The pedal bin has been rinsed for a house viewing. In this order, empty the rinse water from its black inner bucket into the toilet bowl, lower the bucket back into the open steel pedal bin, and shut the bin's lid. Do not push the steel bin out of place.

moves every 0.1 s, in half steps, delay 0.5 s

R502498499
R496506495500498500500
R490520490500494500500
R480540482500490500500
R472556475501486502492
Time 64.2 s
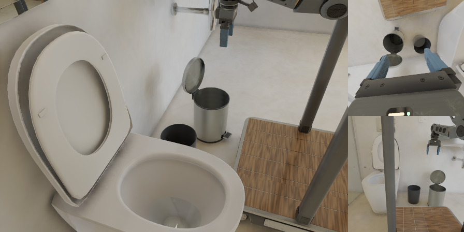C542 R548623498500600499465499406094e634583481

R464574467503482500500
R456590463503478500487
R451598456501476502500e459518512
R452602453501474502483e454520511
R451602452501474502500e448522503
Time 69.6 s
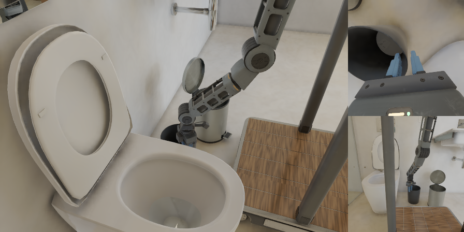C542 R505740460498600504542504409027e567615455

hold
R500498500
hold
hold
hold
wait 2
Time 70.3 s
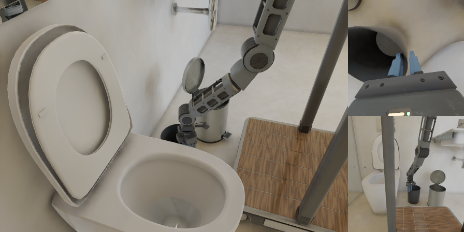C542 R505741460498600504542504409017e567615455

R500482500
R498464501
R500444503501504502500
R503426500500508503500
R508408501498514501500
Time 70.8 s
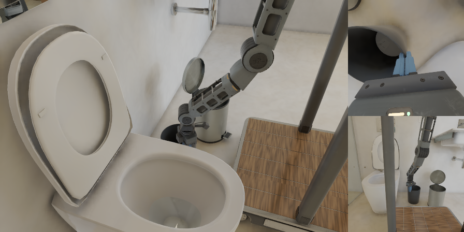C542 R505741460499600503542503409006e567615455

R510396500493520500500
R516388501489528498500
R516382501484534499500
R518378502483534500500e560490543
R518376502483532500500e557488538
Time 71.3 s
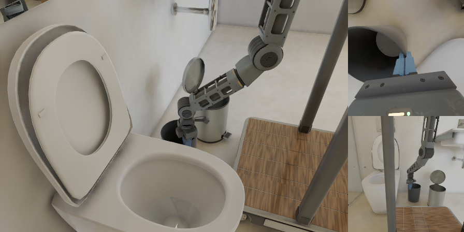C542 R506728459500600501538501407006e581616463

R517376500483526500500e551488527
R515374497482520503500e546488519
R516374491484516504500e541490515
R515374487484516502500e534490510
R515374479482514503500
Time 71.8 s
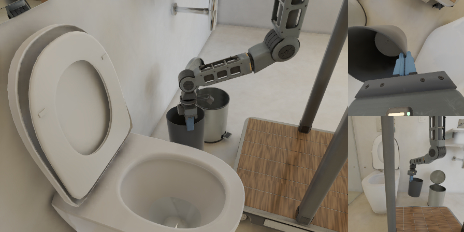C542 R510702459502599488514487402006e594615473

R513376473484512504500
R510378463484510504500
R508380453481510504500
R504386438481508504500
R502394427482506506500
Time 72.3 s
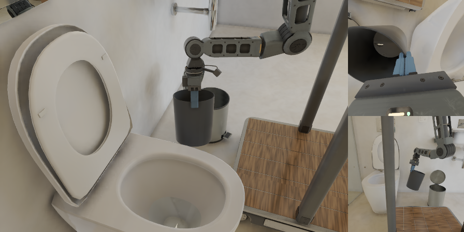C542 R515670457499595470495470405006e605612478

R497404414482504506500e479508491
R494416403482502506500
R492430393484498504500
R490442387486496505500
R486454382488496504500
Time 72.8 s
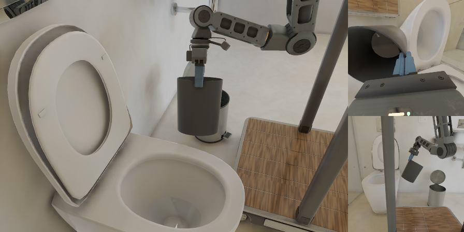C542 R518639446494589454487454412006e607612475

R485464380487494502500
R484474378487492502500
R484482378490492503500
R482488380491490501500
R482494380493486500500
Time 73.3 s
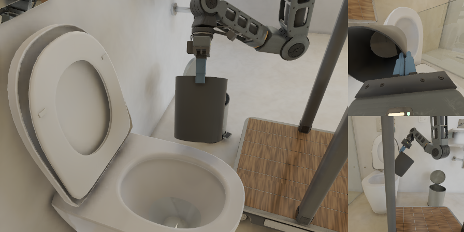C542 R516619420491581442488441420006e599615470

R482498380496480501500
R485500380497474500500
R483502381497470500500
R484506386496470501500
R484510396493472500500
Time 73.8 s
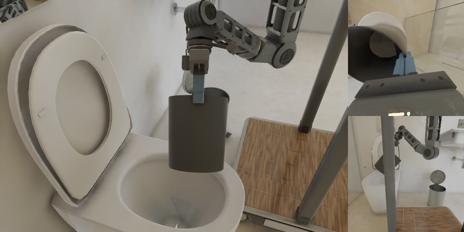C542 R512614388495575434495434425006e584616461

R485514410489476498500e455482448
R484516437483484497500
R486516463480490497500
R488514487484496494500
R493508497488498497500
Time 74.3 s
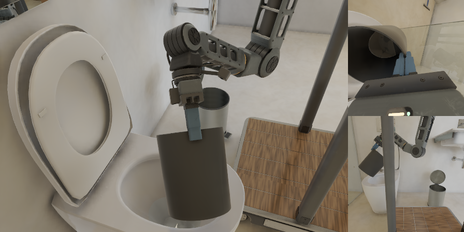C542 R508617353513572432513431429006e563613441

R495500504492500499500
R498496504
hold
hold
R500496507492500499500
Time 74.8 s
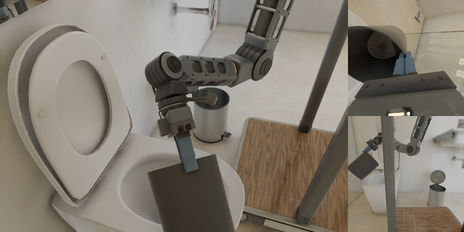C542 R505622340524562425518421441006e559611437

R498500514486500495500
R495506524481500494500
R493506527479500495500
R492512533475500493500
R490516537474500491500
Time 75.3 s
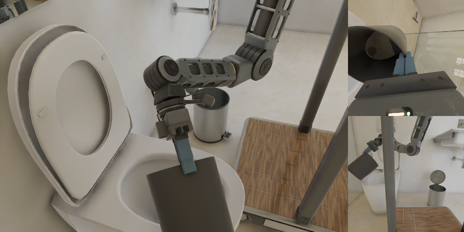C542 R504622340524561424518421442006e559612438

R490516534475500493500
R493514532478500494500
R494512529478500494500
R494512529478500494500
R492510530477500492500
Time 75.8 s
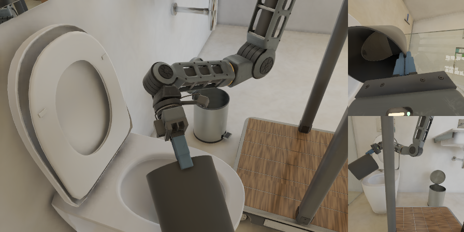C542 R502626347527544414513410458006e563614444

R492508530477500492500
R494504529478500494500
R493502527478500494500
R492500530475500493500
R492498530475500493500
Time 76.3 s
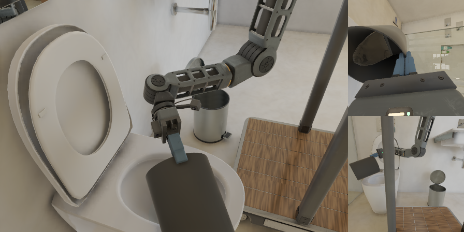C542 R500631354529527408508404474006e565614447

R492496533475500493500
R491496536475498493500
R493498535475500493500
R492498530478500494500
R495498524484500494500
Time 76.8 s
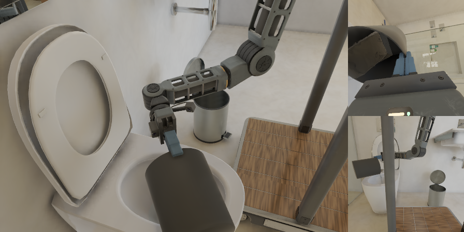C542 R497633362530508405502400493006e564614448

R496498515490500497500
R500498507494500499500
hold
hold
hold
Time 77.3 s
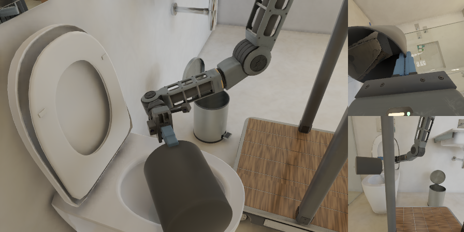C542 R495634371530486406496401513006e560613448

hold
hold
R505494489506500501500
R508492477514500502500
R511492465522502506500
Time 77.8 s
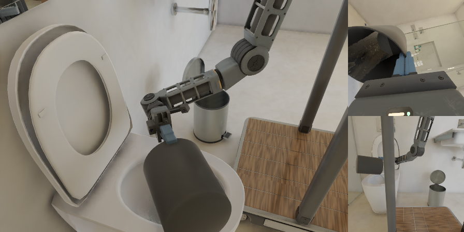C542 R494634373530482406495402517005e559613448

R515492459526504509500
R521484470529508509500
R527474493526510509500
R534460527521514505500
R539450561517518503500
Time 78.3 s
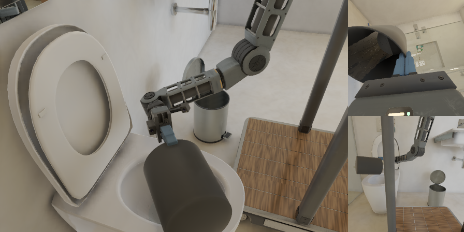C542 R495634369530490405496401510005e562614448

R541448588517520503500
R539450602520520503500
R535458613524522502500e581494555
R531466618528524502500e575490552
R529476622530524501500
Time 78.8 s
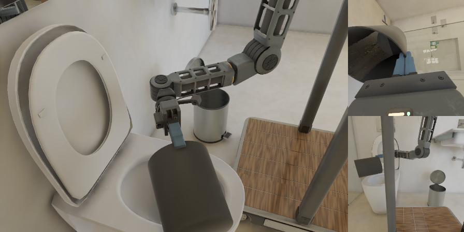C542 R501629367522514404503401486005e573616454

R526486625530522498500
R522498627532522497500
R521506628534522495500
R521516628535522494500
R519524629537520493500e534486520
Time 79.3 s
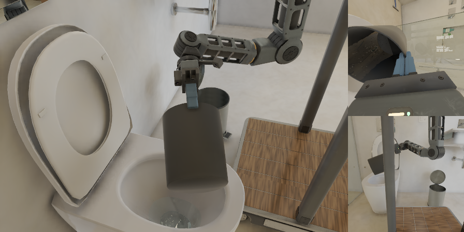C542 R510619394502537407500407463005e595615469

R519534629537518490500e527488520
R520540626538518488500
R521548625538518488500
R520552624537516486500
R522558622536514484500e513492518
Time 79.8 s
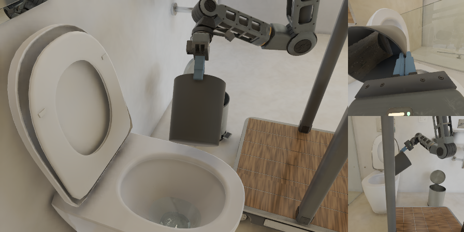C542 R516620431484567427485426435005e611611477

R522560622536514484500e511492522
R525562620536514484500e512490521
R530564617534514483500e511492519
R533568614533516481500e510492517
R535570610530516481500e506494515
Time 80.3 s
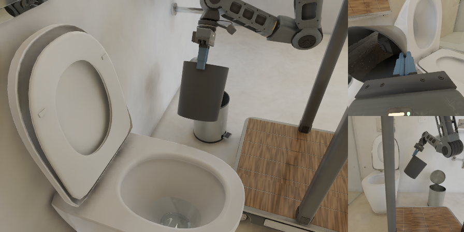C542 R521632464483589457466454418005e616608481

R529570605526514484500e499496513
R523570597521512485500
R513564579515510489500
R503554559508510494500
R500540542
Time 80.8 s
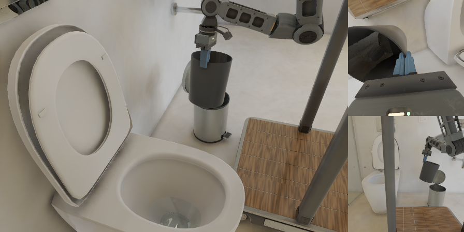C542 R527648492492599486452484414005e618606485

R499528526500504497500
R498514511
hold
hold
R502496499503500500500
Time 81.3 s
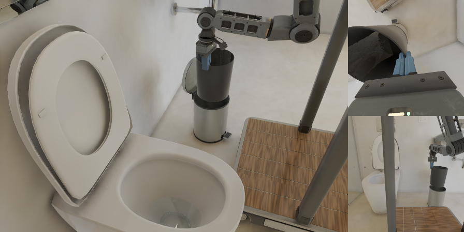C542 R531667516502600502441503419005e615607486

hold
hold
R500510500502500499500
R500528500
R498546497e493502500
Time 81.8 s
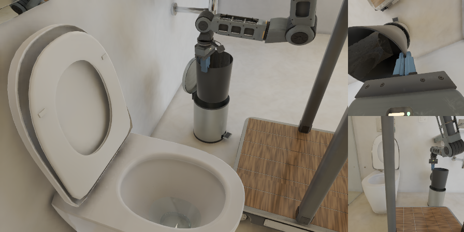C542 R530670519503600502440503420005e613608486

R496560498e490504500
R494574499e482508496
R497584502e476510490
R498588501e472510488
R501586502e469510488
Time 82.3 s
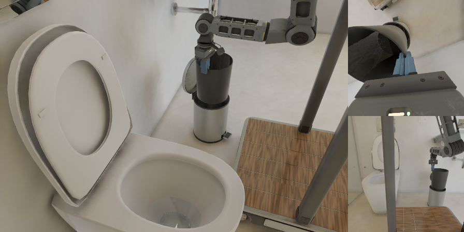C542 R530673519503600503440504420005e613608486

R502582499e466510487
R502576499e463512487
R501566502e465510489
R500554500
R502544499
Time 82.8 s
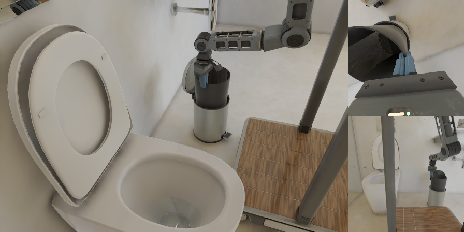C542 R529697519503600503440504420005e606611484

R501536502
R501528502
R500522500502500499515
R499510498
R502502499
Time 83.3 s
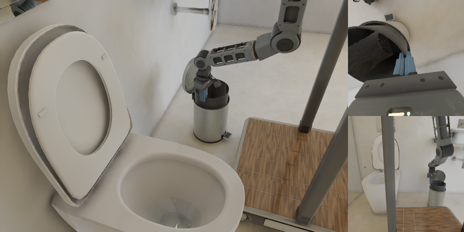C542 R529716519502600503440504420005e597613480

hold
hold
R500496500
hold
R500496500
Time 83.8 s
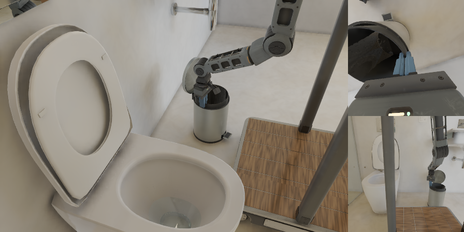C542 R529722519503600503440504420005e592614478

hold
hold
R500482500500500500504
R500462500501502502514
R501442504501508504500
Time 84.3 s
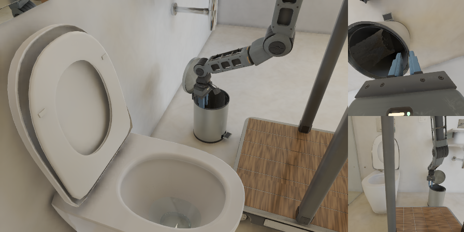C542 R529722519503600504440505420020e592614478

R500430507499516508524
R501422512498526514500e556488509
R501420514497536520520e558486502
R500424517496542522500e553488491
R497432520498544524510e544492483
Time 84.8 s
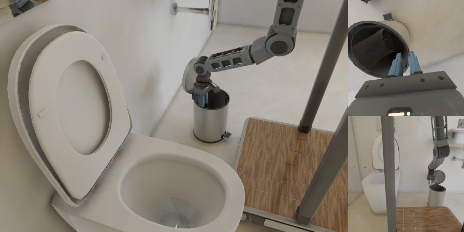C542 R529719519503600504440505421020e595614479

R496440522499544526500
R498446524498544524500
R497448527498544524500
R496452525498544524500
R497456527498546524500
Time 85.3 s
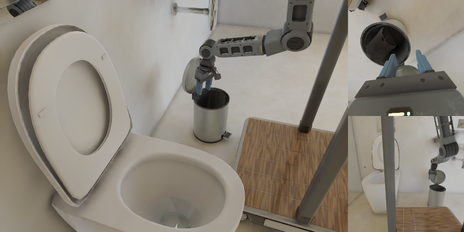C542 R529700522490599504421494439052e609611480

R495460528498546524500
R495462531498544524500e507500475
R495464534498544524500e504500478
R496468535498544524500
R492470537496544522500
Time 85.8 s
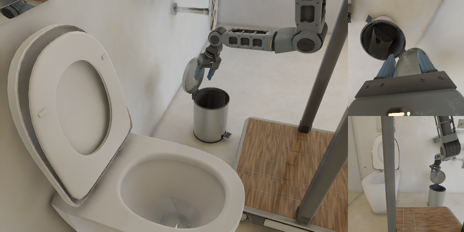C542 R528686529471595509407474475060e617610473

R491478539496542522500
R490484541495540521500
R486496545496534518500
R480508544496528515500
R477522536497518510500
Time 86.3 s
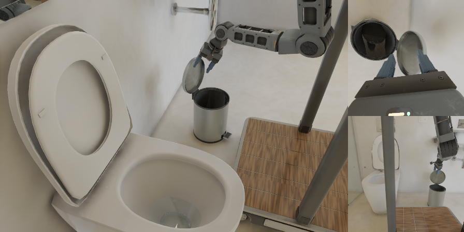C542 R526676537458588522412454515060e618610466

R477532526
R480530517
R487522509500500500500
R495510506
hold
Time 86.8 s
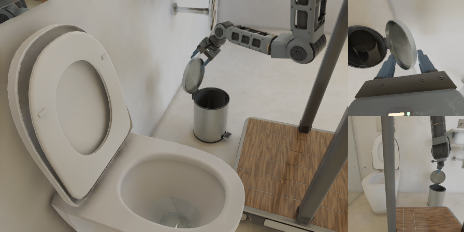C542 R521675549452581534433441546060e606614462

hold
hold
hold
R513498491501500502500
R524498482502500503500
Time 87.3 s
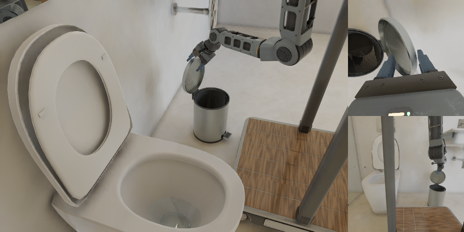C542 R517682553452581534434441547060e599615463

R534496475504500505500
R539498469504500505500e568484488
R550502464505500506500
R554504459505500506500
R562506456505500506500
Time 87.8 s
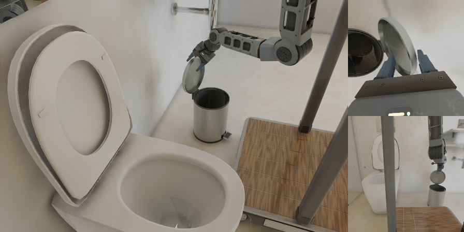C542 R519682552452580535434441547060e603614462

R563512454505500506500
R563522454504500509500
R557534456506498508500
R552550463505498506500
R544560468505500506500
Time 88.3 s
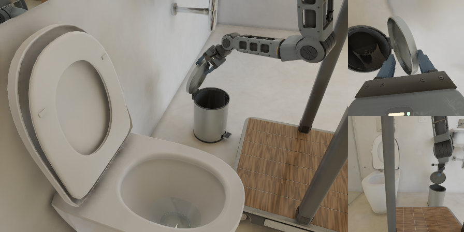C542 R530682544448577538437436545060e618610459

R536562474505500506500
R529560479505500506500
R523556484505500506500
R516548488504500505500
R511540492504500505500
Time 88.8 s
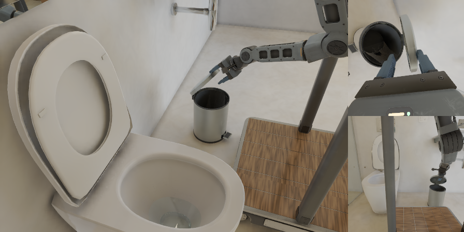C542 R545691533443571541442430541060e634603454

R510534493
R508528494501500502500
R508522494501500502500
R511516492
R513512491
